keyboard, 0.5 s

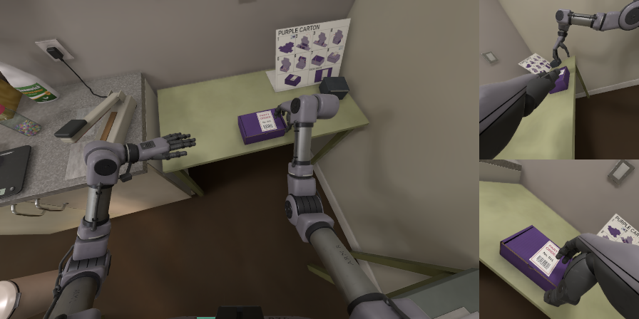R 186 572 433, -6 100 -1, -38 -1 92, 66, tips 15 6 125, 24 87 125, 5 87 126, -14 87 122, -36 87 109. L -244 565 249, 31 95 1, -76 26 -59, 28, tips 56 -103 74, 30 -143 97, 5 -150 106, -20 -145 98, -44 -122 85. Base. Head 0 66. Camera 1511, 0 91 41, 100 0 0

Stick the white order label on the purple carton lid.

R> d59 r29 w6 i14 q6 j8
